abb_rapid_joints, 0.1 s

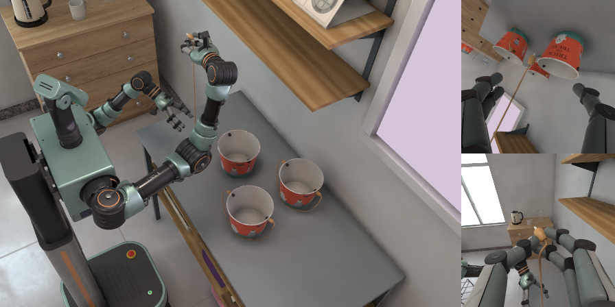R joints 83 -12 81 72 -97 75, 516 77 692, 7 98 -17, 100 -7 0, 0, tips 0 -6 144, 12 17 149, -12 -2 142. L joints 15 26 126 70 -85 -90, 504 134 265, 43 -74 -51, 67 64 -37, 105, tips 0 62 146, 12 -60 147, -12 -60 147. Torso joints 696. Base. Camera -13 -1003 1576, 35 53 -77, 86 -51 4
T_ROB_R: MoveAbsJ [83.2,-12.1,81.3,71.7,-96.7,74.6], vmax, fine, tool0;
T_ROB_R: g_MoveTo 0.0;
T_ROB_R: Set_thumb [0.0,-6.1,143.8];
T_ROB_R: Set_index [11.5,17.0,148.8];
T_ROB_R: Set_middle [-11.5,-1.6,141.9];
T_ROB_L: MoveAbsJ [15.4,26.0,125.9,70.0,-84.6,-89.9], vmax, fine, tool0;
T_ROB_L: g_MoveTo 105.0;
T_ROB_L: Set_thumb [0.0,62.0,145.9];
T_ROB_L: Set_index [11.5,-60.0,146.9];
T_ROB_L: Set_middle [-11.5,-60.2,147.0];
Set_torso [695.8];
Set_base [0.0,0.0,0.0];

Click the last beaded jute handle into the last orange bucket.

T_ROB_R: Set_thumb [0.0,6.2,137.6];
T_ROB_R: Set_index [11.5,-2.9,140.7];
T_ROB_R: Set_middle [-11.5,-2.1,141.9];
T_ROB_L: MoveAbsJ [16.2,23.4,125.7,67.3,-87.9,-90.1], vmax, fine, tool0;
T_ROB_L: g_MoveTo 89.7;
T_ROB_L: Set_thumb [0.0,56.0,145.9];
T_ROB_L: Set_index [11.5,-48.8,146.9];
T_ROB_L: Set_middle [-11.5,-48.9,147.0];
